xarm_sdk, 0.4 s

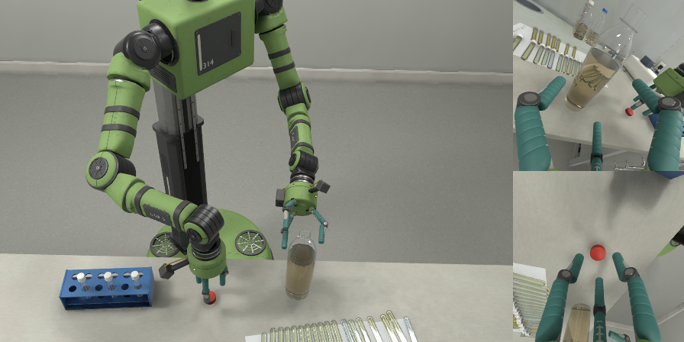R 502 -372 955, 0 0 -100, -98 -18 0, 51. L 580 -160 1014, 62 -77 -17, -30 -43 85, 102. Camera 1019 -745 1962, -50 50 -70, 70 72 2
right.set_servo_cartesian([502.0, -371.7, 955.1, 180.0, -0.1, -79.7])
right.set_gripper_position(424)
left.set_servo_cartesian([580.3, -160.3, 1013.8, 101.5, -29.8, 32.9])
left.set_gripper_position(850)

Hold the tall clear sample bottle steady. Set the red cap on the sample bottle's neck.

right.set_servo_cartesian([502.2, -372.6, 935.3, 180.0, -0.1, -79.7])
right.set_gripper_position(421)
left.set_servo_cartesian([603.3, -189.6, 1008.4, 101.3, -29.3, 33.0])
